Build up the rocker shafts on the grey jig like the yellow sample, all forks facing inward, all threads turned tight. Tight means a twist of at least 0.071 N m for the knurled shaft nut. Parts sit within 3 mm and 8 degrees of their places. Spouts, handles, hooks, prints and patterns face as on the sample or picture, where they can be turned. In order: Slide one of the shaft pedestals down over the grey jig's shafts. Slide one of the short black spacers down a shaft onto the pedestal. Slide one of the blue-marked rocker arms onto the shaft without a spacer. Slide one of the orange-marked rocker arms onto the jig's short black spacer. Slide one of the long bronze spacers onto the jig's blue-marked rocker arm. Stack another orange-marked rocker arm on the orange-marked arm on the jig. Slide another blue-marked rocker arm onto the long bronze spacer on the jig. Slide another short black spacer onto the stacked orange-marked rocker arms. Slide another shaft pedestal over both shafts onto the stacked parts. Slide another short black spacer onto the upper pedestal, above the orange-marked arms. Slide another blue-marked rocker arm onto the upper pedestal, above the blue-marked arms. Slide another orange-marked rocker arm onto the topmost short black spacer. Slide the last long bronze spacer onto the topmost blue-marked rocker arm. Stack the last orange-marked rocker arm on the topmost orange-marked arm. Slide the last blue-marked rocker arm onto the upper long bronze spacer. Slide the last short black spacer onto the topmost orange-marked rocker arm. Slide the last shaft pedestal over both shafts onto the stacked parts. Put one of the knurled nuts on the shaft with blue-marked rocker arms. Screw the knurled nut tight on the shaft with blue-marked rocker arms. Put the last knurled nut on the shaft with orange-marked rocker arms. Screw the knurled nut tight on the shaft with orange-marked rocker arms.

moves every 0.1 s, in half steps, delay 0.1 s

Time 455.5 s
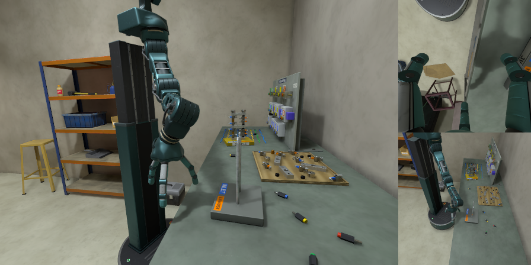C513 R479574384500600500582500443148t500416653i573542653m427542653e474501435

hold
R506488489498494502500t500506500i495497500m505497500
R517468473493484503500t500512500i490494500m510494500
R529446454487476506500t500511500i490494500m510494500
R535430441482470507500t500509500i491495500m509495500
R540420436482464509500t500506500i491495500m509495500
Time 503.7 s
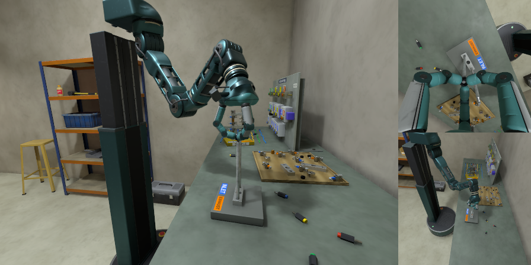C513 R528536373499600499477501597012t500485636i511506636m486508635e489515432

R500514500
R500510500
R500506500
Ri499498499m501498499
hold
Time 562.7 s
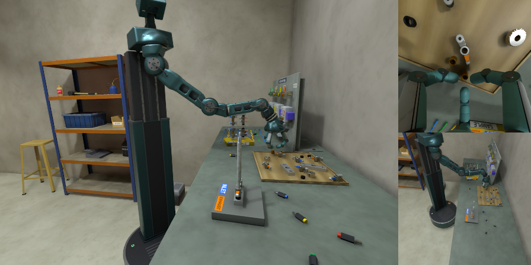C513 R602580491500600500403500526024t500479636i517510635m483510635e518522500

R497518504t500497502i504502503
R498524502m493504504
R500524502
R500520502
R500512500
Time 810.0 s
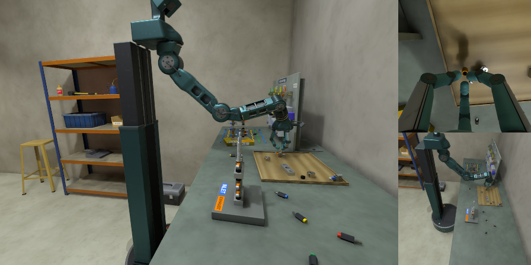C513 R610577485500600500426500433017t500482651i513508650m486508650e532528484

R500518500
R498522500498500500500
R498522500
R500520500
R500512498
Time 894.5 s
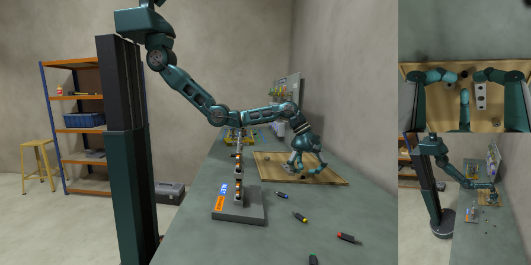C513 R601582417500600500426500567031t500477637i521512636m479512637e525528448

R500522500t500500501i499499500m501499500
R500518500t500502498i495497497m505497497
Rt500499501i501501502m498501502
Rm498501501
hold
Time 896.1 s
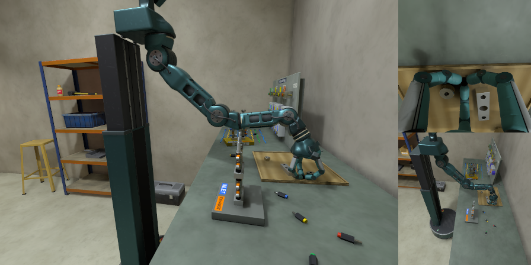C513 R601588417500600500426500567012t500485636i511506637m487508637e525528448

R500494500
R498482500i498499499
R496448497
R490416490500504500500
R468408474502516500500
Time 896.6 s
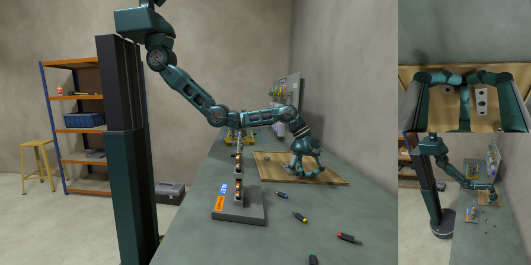C513 R600583416500600500426500567012t500485636i511506636m487508636e524528448

R443418455502526502500
R425436442501532504500
R417450434499536504500
R409462432499538504500
R408470434501536504500
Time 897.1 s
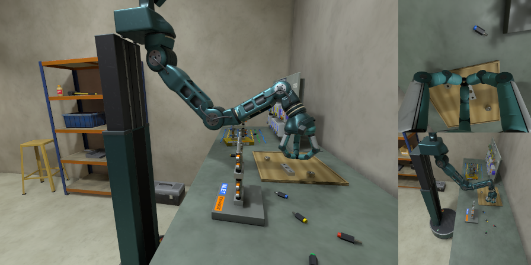C513 R585562404499600500444499583012t500485636i511506636m487508636e520530442

R421476445501532504500
R437484458500526502500
R464492475500514502500
hold
hold
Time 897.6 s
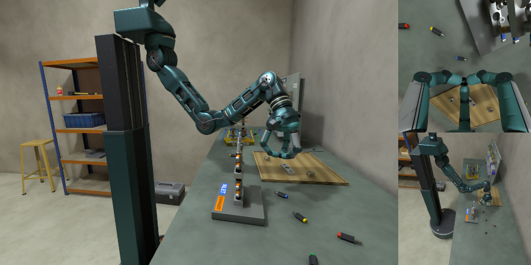C513 R566557391498600501467498594012t500485636i511506636m487508636e513533437

hold
hold
hold
R500496500
R500486500e500486502
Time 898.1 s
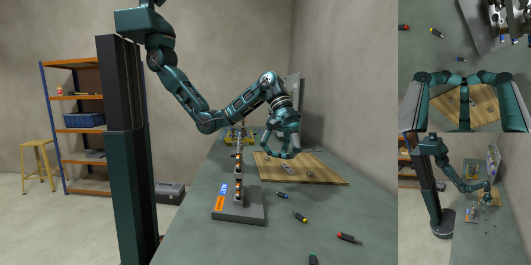C513 R566556391497600501467498594012t500485636i511506636m487508636e514533436

R500472500e498470502
R500458500e500460502
R500450502e502456498
R500450500e502456498
R500454500e500458500
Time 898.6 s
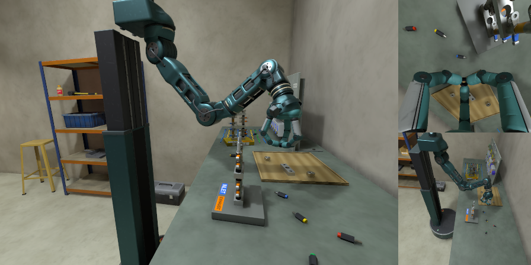C513 R566546391497600501467498594012t500485636i511506636m487508636e514525436

R500458500e500460500
R500460500e500462500
R500464500e500462502
R500460500e500460502
R500460500e498460502
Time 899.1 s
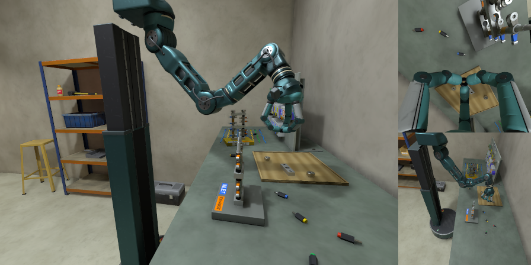C513 R566535391497600501467498594012t500485636i511506636m487508636e514513436

R500462500t500501500i498498498m502498498e498460502
R500472500e495464503
R500484500e495478503
hold
hold
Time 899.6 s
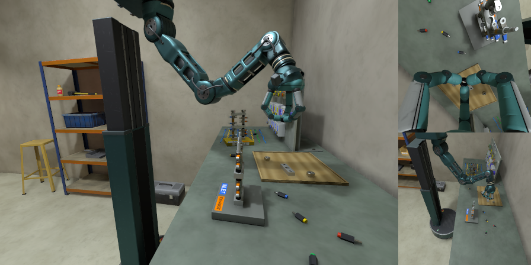C513 R566528391497600501467498594012t500485636i511506636m487507636e514504437

hold
hold
R496498497500502500500
R476494487498508500500
R451488477498514498500
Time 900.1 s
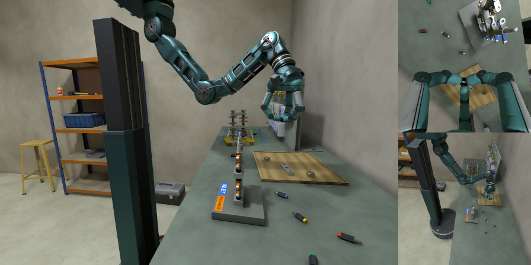C513 R566527391497600501468498595012t500485636i511506636m487507636e514504436

R427486464500522498500
R411484455500528500500
R403490452498528500500i499498499m501498499
R405498454498528498500
R421506463500524498500
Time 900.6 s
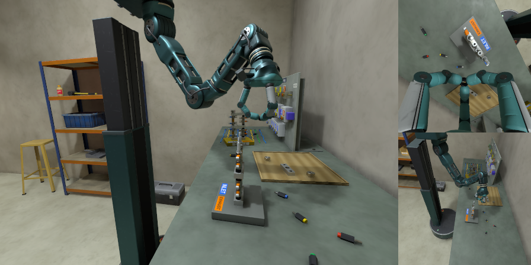C513 R544525380499600500490500599012t500485636i511506636m487507636e505507432

R440510475500518500500
R468508486
R491502496498504502500
R500500500t500502499i499498499m501498499
Ri499498499m501498499
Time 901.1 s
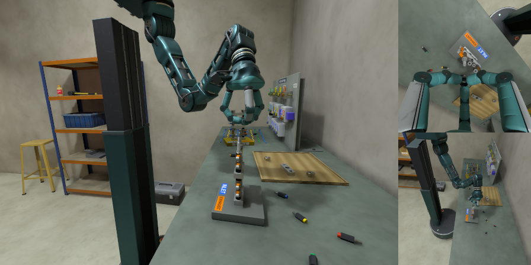C513 R533526375500600499501501600012t500485636i511506636m487507636e498510431

Ri499498499m501498499
Ri499498499m501498499
Ri499498499m501498499
Ri499498499m501498499
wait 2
R494506497
R487514494502500500500
R481522490
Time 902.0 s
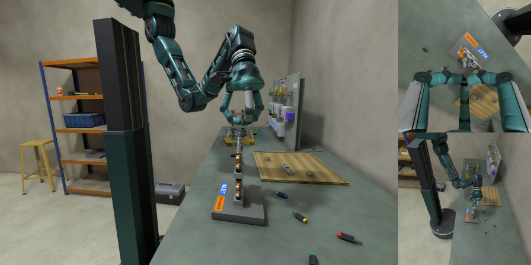C513 R532527374500600499501501600012t500486636i511507636m487507636e498510431

R481526490
R487526494
R494522497
hold
R500504502
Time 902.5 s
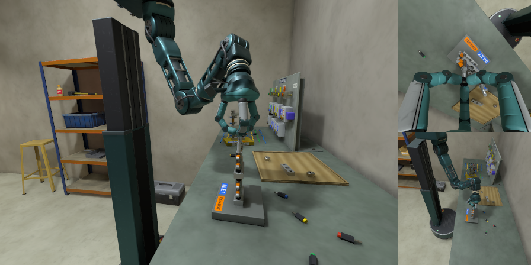C513 R529533373500600500501500600012t500486636i511507636m487507636e494512432

hold
R500500500t500502498i499498499m501498499
Ri499498499m501498499
Ri499498499m501498499
hold
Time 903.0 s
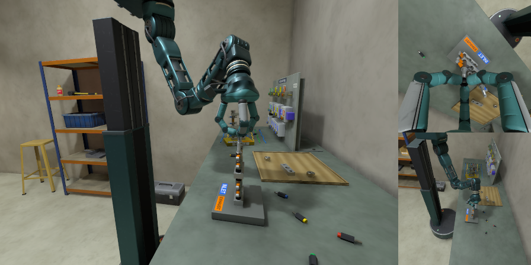C513 R529533373500600500501500600012t500486636i511507636m487508636e494513432

hold
R500502500
R500506500500500498500
R500512500
R498514500
R500516500
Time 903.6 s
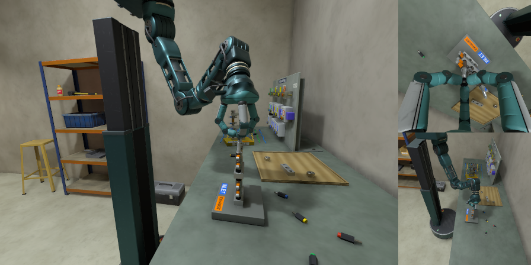C513 R529535373500600500501500600012t500486636i511507636m487508636e493513433

R500518500
R500516500
R500512500
Rt500501499i498498499m501498499
hold
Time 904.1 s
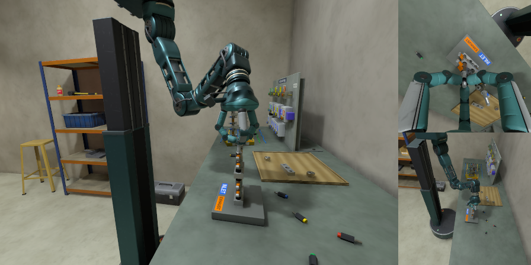C513 R529539373501600500501500600012t500486636i511507636m487508636e492514434

hold
R500500500
Ri498498499m501498499
R500508500i498498499m501498499
R500516500i498498499m501498499
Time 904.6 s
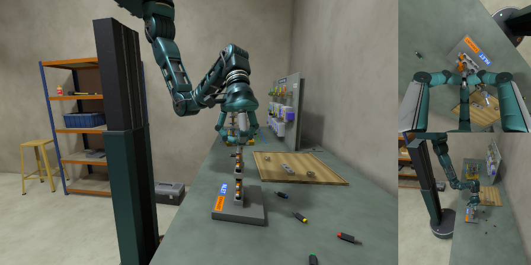C513 R529539373501600500501500600012t500486636i511507637m487508636e492514434

R500520500i498498499m501498499
R500520500t500501500i498498499m501498499
R500518500i498498498m501498499
R500512500i498498498m501498499
Ri498498498m501498499
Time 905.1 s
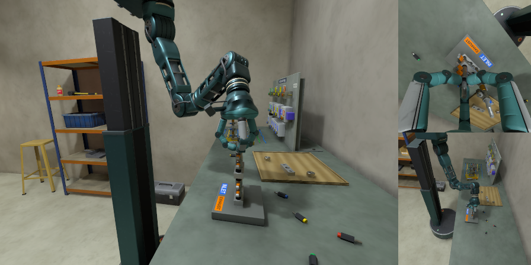C513 R529544373501600500501500600012t500485636i511506636m487508636e491515436

Ri499498499m501498499
Rt500502499i499498499m501498499
Ri499498499m501498499
Rt500501499i499498499m501498499
Rt500501500i500499500m500499500
Rt500499500i501500500m499500500
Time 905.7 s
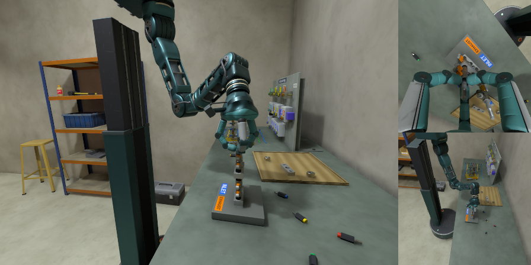C513 R529545373501600500501500600012t500486636i511506636m487508636e491515436

Rt500498500i501501500m499501500
Rt500497500i502501500m498501500
Rt500497500i502501500m498501500
Rt500495500i506503500m495503500
Rm497502500
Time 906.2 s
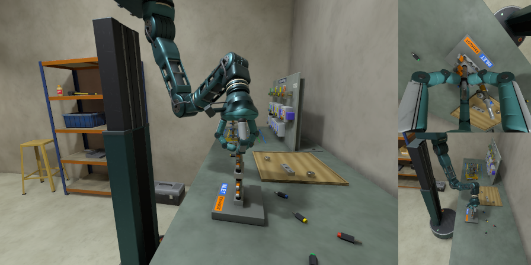C513 R529545373501600500501500600017t500483636i513508637m485509636e491515436

hold
Ri502501500
Rm499500500
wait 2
R500498500
R500496500
R500486500
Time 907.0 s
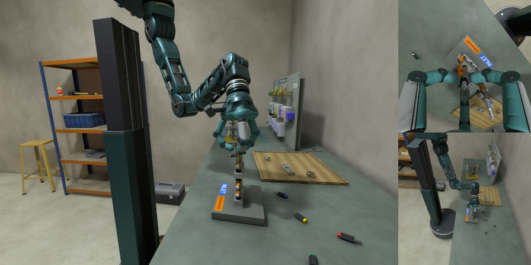C513 R529544373501600500501500600026t500478636i518511637m481511636e491515436

R500474500
R500452500
R500434500
R500430500
R500440500
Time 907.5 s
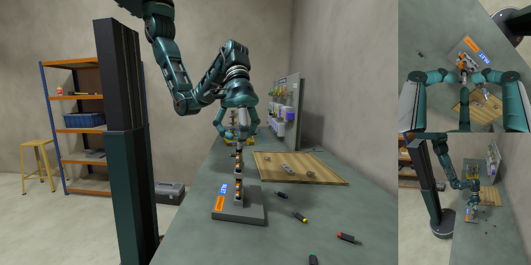C513 R529534373501600500501500600026t500478636i518511637m481511636e493513433

R500464500
hold
hold
hold
Rt500497503i502501503m498501503
Rt500484512i514508512m487508512
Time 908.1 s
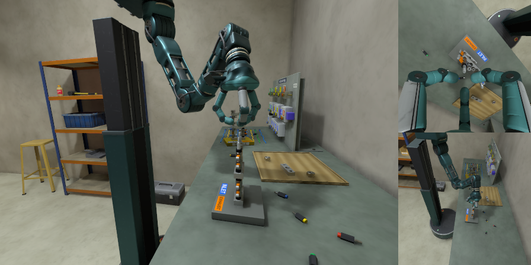C513 R529526373501600500501500600026t500478636i518511637m481511636e496510429

Rt500465517i533519517m467519518
Rt500447513i546527513m454527513
Rt500456505i541523504m459523504
Rt500472498
hold
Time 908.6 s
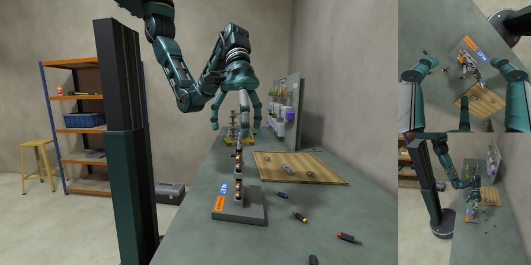C513 R529526373501600500501500600130t500426655i563537655m437536655e496510429

hold
hold
R518488515500496500500t500511500i496497499m504498499
R537478531500490500500t500515500i491495499m509495499
R559476543500488500500i491495500m509495500
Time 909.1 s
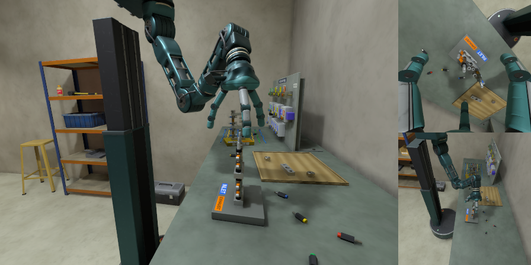C513 R530525374501600500500500600148t500418653i571541653m429541653e497510430

R574480550500486498500t500507500i490494500m510494500
R584490554501486496500t500504500i490494500m510494500
R588498553499486496500t500504500i490494500m510494500
R584508552499486496500t500505500i490494500m510494500
R580514551499486494500t500506500i490494500m510494500
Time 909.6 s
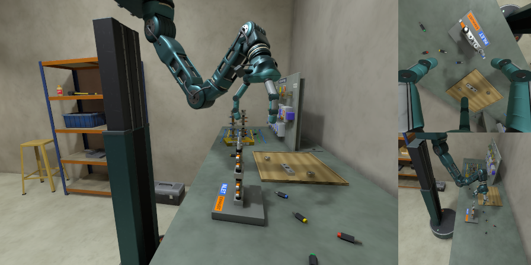C513 R553522388503600500486501599111t500434653i554531653m446531653e509507436

R567514545501488496500t500507500i490494500m510494500
R550512536501492496500t500508500i490494500m510494500
R527508519t500508500i490494500m510494500
Rt500509500i490494500m510494500
Rt500508500i490494500m510494500
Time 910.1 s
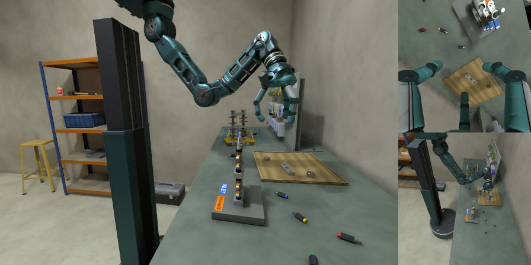C513 R566525398506600500479501598080t500446653i539523653m461523653e512506440

Rt500510500i495497500m505497500
Rt500512500i496498500m504498500
Rt500512500
R500504500t500506498i489494497m511494497
R500516500t500502500i499500500m501499500e500516500
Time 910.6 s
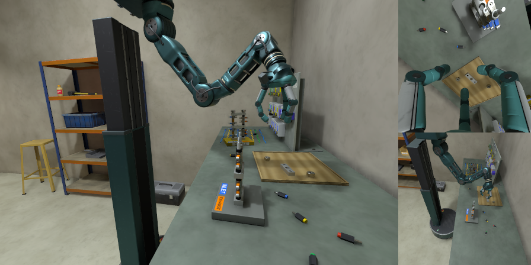C513 R566525397506600500479501598058t500461653i531518653m468518653e512506440

R500532500t500502500e502534500
R500544500e500544500
R502546500e498544502
R500546500e498542502
R500534500e502538500
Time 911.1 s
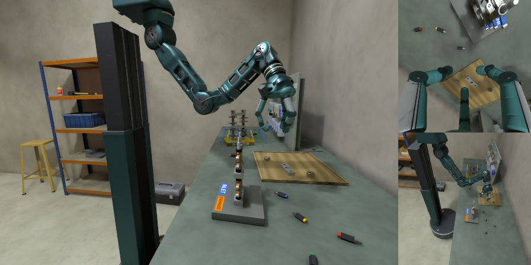C513 R566535397506600500479501598053t500465652i530517653m470517653e512517440

R500518500e504524499
hold
hold
hold
hold
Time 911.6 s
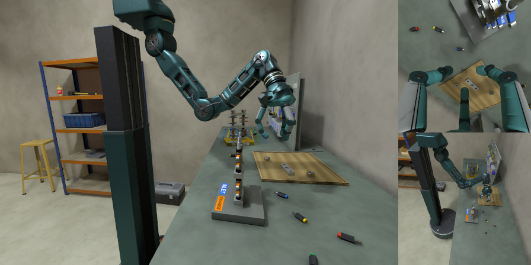C513 R566538397506600500479501598053t500465652i530518653m470517653e512520440

R518510524500494502500
R538520548499490504500
R557530567499488504500
R566536581500486502500
R570542586500484502500
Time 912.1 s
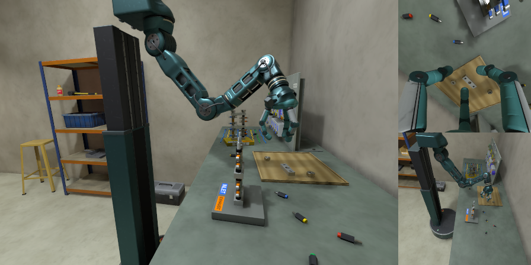C513 R573543406504600500473501596054t500465652i530518653m470517653e515520445

R568546584499486504500
R565554579499486504500
R560564572500486502500
R548582560500488500500
R536594545500492500500
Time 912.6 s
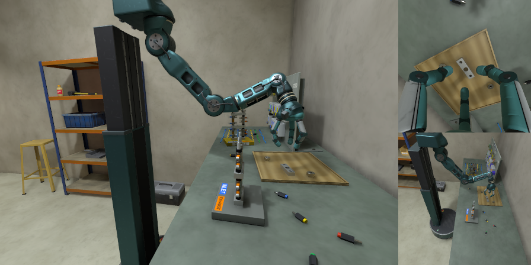C513 R591557428500600500460500592054t500465652i530518653m470517653e522517456

R520590524
R505572505
R498542498
R498514498
hold
